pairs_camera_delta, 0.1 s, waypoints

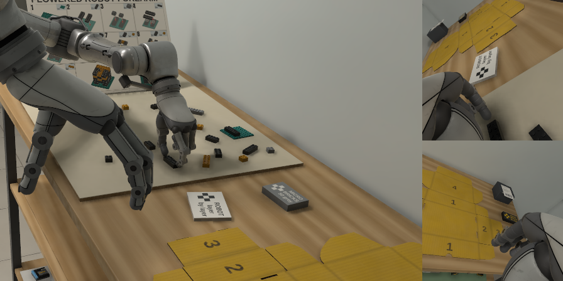R -142 49 672, -8 92 39, 100 8 2, 104, tips 9 -10 133, 25 112 135, 7 113 135, -11 113 131. L -89 42 1362, -7 92 37, -56 -35 75, 34, tips 14 -16 124, 16 -85 126, 7 -47 80, -11 -43 71. Base. Camera 598, 8 -92 -39

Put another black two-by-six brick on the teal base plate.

R: position x=+0 y=-1 z=+1 rotation rx=+0.0 ry=+0.0 rz=-0.1 | L: position x=+0 y=+2 z=+1 rotation rx=-0.5 ry=-0.7 rz=+0.1 grip=-7 thumb thumb_x=+1 thumb_y=-5 thumb_z=-2 index index_x=+0 index_y=+5 index_z=-3 middle middle_x=+0 middle_y=+0 middle_z=+0 ring ring_x=+0 ring_y=+0 ring_z=-1 | base forward=+0 left=+0 turn_left=+0.0
